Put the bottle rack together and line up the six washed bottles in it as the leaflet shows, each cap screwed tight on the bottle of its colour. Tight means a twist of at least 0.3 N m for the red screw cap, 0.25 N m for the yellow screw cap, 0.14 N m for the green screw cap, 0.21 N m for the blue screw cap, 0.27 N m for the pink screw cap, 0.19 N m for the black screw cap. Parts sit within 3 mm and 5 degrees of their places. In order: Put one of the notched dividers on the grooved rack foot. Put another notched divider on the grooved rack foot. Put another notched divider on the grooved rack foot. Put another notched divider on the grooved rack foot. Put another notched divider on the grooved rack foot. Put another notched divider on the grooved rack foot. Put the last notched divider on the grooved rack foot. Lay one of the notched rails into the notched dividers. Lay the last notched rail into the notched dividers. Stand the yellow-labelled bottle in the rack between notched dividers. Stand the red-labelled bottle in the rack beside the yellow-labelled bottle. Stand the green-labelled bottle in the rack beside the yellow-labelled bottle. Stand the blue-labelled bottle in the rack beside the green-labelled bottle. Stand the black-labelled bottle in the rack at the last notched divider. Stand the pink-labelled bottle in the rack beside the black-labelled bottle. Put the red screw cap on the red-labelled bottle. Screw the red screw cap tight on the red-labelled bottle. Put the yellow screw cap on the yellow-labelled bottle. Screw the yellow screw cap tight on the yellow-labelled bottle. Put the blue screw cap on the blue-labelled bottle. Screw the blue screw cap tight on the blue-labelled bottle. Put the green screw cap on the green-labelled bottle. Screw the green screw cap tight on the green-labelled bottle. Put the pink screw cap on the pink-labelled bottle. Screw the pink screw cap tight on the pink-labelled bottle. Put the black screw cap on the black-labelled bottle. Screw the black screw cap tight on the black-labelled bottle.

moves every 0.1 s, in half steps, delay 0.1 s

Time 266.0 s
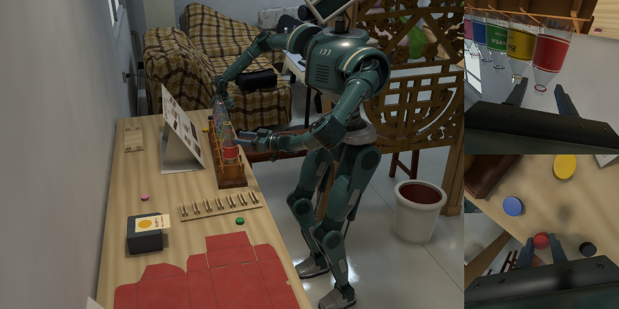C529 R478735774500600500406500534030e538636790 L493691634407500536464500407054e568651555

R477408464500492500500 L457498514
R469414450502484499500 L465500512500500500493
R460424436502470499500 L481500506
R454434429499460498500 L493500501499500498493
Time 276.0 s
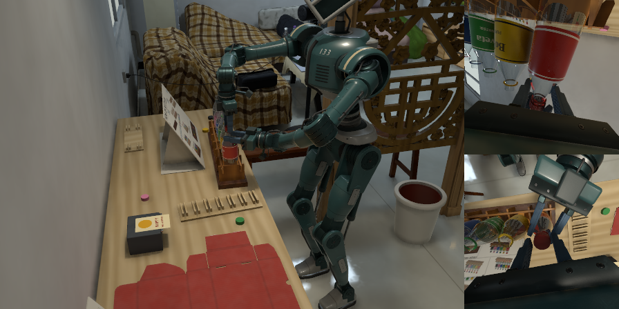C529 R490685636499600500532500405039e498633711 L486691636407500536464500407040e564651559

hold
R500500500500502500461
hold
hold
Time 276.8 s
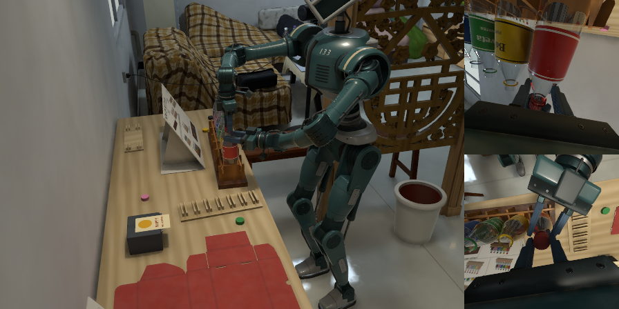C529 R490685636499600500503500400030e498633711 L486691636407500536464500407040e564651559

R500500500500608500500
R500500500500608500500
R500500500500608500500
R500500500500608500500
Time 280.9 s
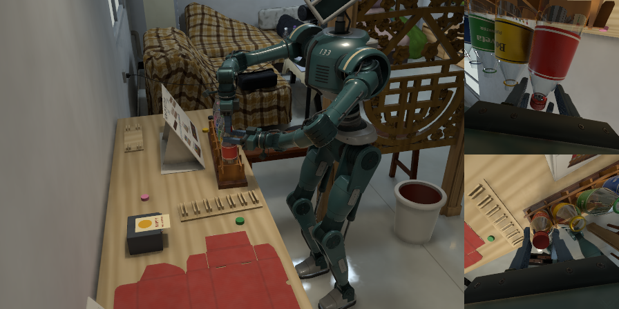C529 R490685636500600500508500600042e499640710 L486691636406500535465500406055e564651559

hold
R500500500500500500495
hold
R500500500500500500495
hold
R500500500500500500495
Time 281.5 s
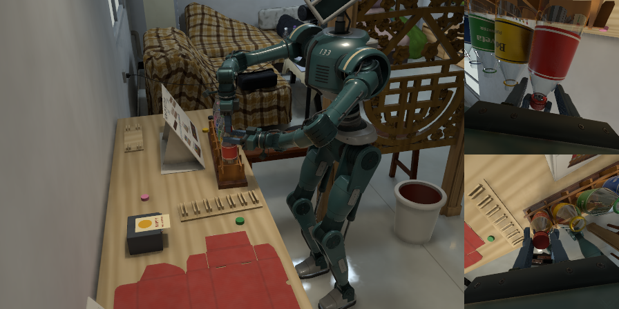C529 R490685636500600500508500600033e499640710 L486691636406500535465500406055e564651559

hold
R500500500500500500495
hold
R500500500500500500495
hold
R501498502
R500498503
R500498503
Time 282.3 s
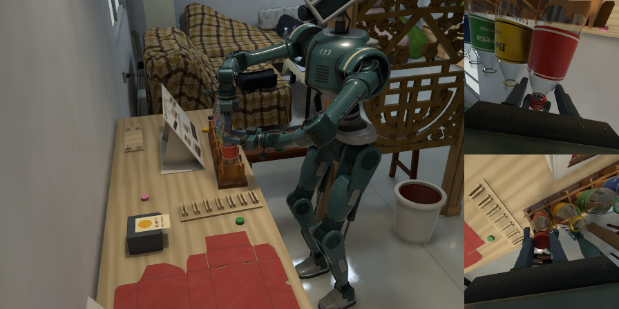C529 R490685636500600500508500600030e499640710 L486691636406500535465500406055e564651559

R500502503
R500504500500500500512
R500504500
hold
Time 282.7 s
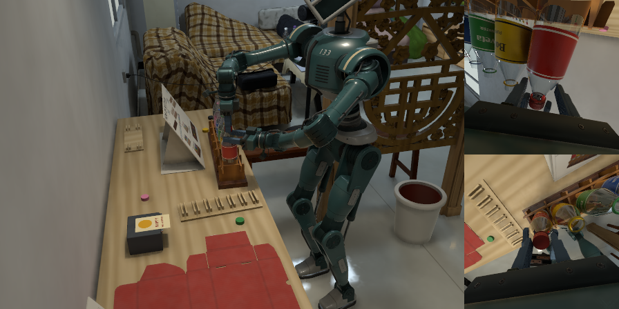C529 R490685637500600500508500600042e499640711 L486691636406500535465500406055e564651559

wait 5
R500498500
hold
hold
hold
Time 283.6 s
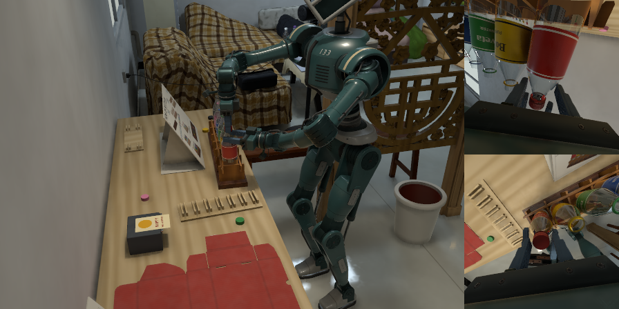C529 R490685637500600500508500600042e499640711 L486691636406500535465500406055e564651559

R500480500 L512500495
R498460504500500500510 L528500489e514496488
R489446521e493462517 L545500482e524494479
R474446544500502500500e490458538 L555498481e533496474
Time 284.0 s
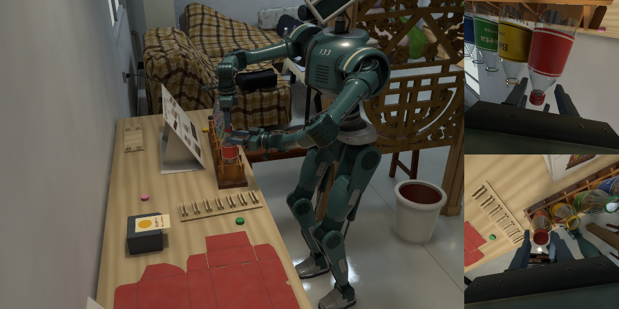C529 R488677639499600500508500600052e498636712 L493691634406500535465500406055e567651556

R457462569500504500500 L549500483e531500478
R447482589500506500500 L535500488e522498483
R442500598500506500500 L516500494
R441508600499506498500
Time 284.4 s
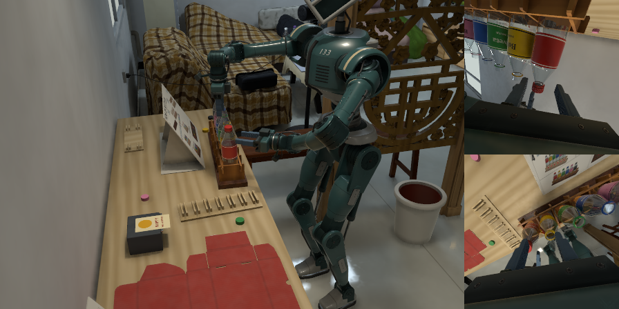C529 R479673655499600499512501599052e497633727 L499691631406501535465500406055e572650552

R442514598499506498500 L500500500
R442516598500506500500
R444520597500506500500
R444522597498506501500
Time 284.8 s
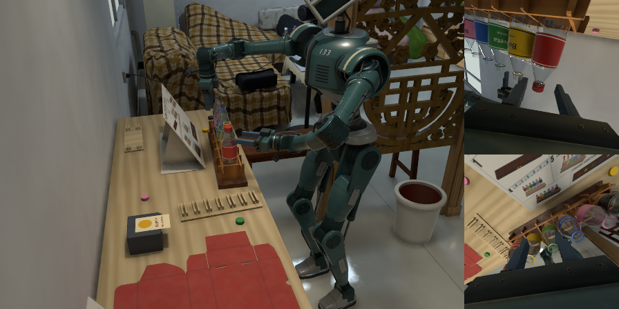C529 R467676676500600499516501599052e500634743 L499691631406500535465500406055e572650552

R447526597498506501500
R451528599500506500500
R457530599500506500500
R464532601500506500500
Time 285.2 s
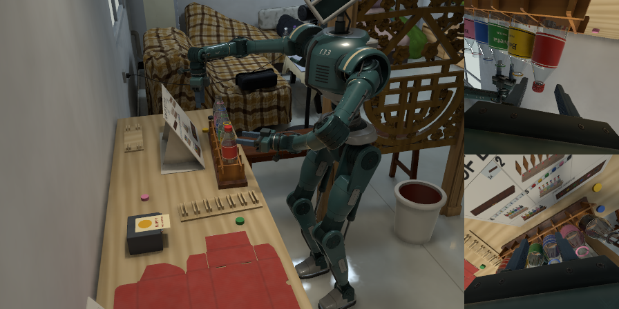C529 R457682697500600498520502598052e505636755 L499691631406500535465500406055e572650552

R473536606500506500500
R482536606501506502500
R490536607503506500500
R497538606502506499500
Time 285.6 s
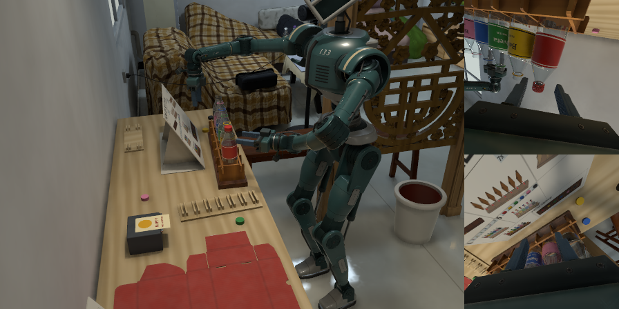C529 R453691722500600499525501597052e512637767 L499691631406500535465500406055e572650552

R503542606500506500500
R506548604501506502500
R506558595503506500500
R506572585503506500500
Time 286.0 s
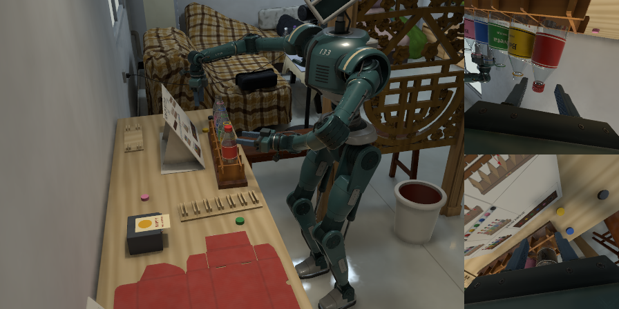C529 R454700741500600499528501596052e520638776 L499691632406500535465500406055e572650552

R505588570502506499500
R505598554500506500500
R503604534501506502500
R503600521
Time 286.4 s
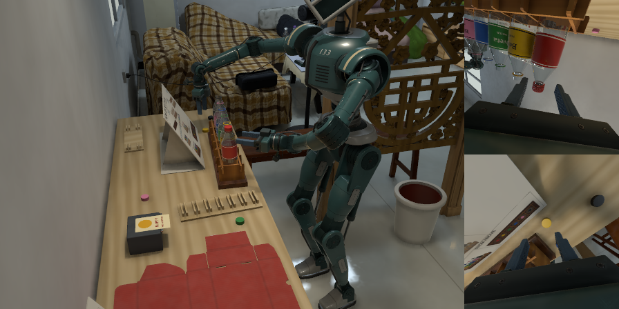C529 R455720753500600500533500595052e523643777 L499691631406500535465500406055e572650552

R501578510
R500552503
R500526500
R500510500
